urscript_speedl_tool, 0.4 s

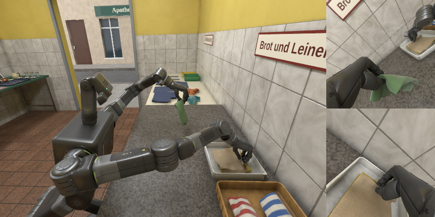R 383 567 640, 15 99 -1, 99 -15 -5, 0, tips 16 36 124, 21 51 126, 5 50 125, -13 47 122, -27 49 109. L 118 382 953, 24 97 -3, -96 24 14, 0, tips 15 -38 125, 22 -52 126, 4 -52 126, -13 -47 122, -27 -49 109. Base. Camera 604, -1 41 91, 100 3 0

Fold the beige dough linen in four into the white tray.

speedl(in_tool([0.000, 0.000, 0.000, 0.00, 0.00, 0.00]), a=5) # right
rq_move(188) # right
set_thumb([-0.012, -0.110, 0.041]) # right
set_index([0.005, 0.096, 0.024]) # right
set_middle([-0.002, 0.068, 0.013]) # right
set_ring([0.001, 0.049, 0.000]) # right
set_little([-0.001, 0.044, 0.000]) # right
speedl(in_tool([0.000, 0.000, 0.000, 0.00, 0.00, 0.00]), a=5) # left
rq_move(254) # left
set_thumb([0.000, 0.000, 0.000]) # left
set_index([0.000, 0.000, 0.000]) # left
set_middle([0.000, 0.000, 0.000]) # left
set_ring([0.000, 0.000, 0.000]) # left
set_little([0.000, 0.000, 0.000]) # left
set_base([0.000, 0.000, 0.000])
